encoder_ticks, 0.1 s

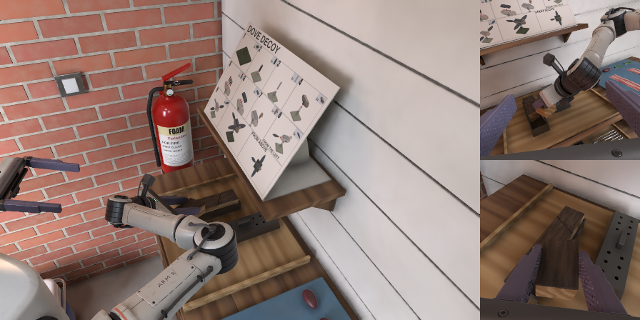R joints 86 24 -101 105 -149 97 109, 591 -149 114, 74 -34 -58, -42 -91 0, 51. L joints 15 36 6 136 -86 67 -23, 397 89 296, 37 -91 -17, -93 -37 -4, 128. Torso joints 362. Camera -29 -520 901, 72 24 -64, 33 -94 2
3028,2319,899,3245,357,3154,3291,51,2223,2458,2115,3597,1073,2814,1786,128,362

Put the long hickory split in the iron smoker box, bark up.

3065,2213,865,3109,443,3186,3361,41,2222,2458,2116,3596,1074,2814,1785,128,363
